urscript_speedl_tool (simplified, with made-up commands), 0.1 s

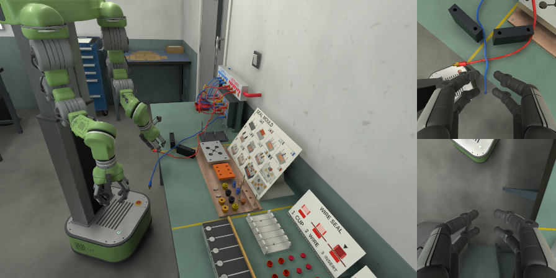R -294 633 604, 0 100 0, 94 0 35, 27, tips 18 -21 147, 18 21 146, -18 22 146, -18 -21 146. L -212 665 986, 24 91 33, 80 0 -59, 23, tips 18 20 146, 18 -19 147, -18 -20 147, -18 19 147. Base. Camera 756, 3 52 85, 100 -6 0

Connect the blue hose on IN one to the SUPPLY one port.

right: speedl(in_tool([0.000, 0.000, 0.000, 0.00, 0.00, 0.00]), a=5)
right: rq_move(202)
right: set_thumb([0.000, 0.000, 0.000])
right: set_index([0.000, 0.000, 0.000])
right: set_middle([0.000, 0.000, 0.000])
right: set_ring([0.000, 0.000, 0.000])
left: speedl(in_tool([-0.090, 0.002, 0.099, -0.10, 0.13, 0.06]), a=5)
left: rq_move(208)
left: set_thumb([0.000, 0.000, 0.000])
left: set_index([0.000, 0.000, 0.000])
left: set_middle([0.000, 0.000, 0.000])
left: set_ring([0.000, 0.000, 0.000])
set_base([0.000, 0.000, 0.00])
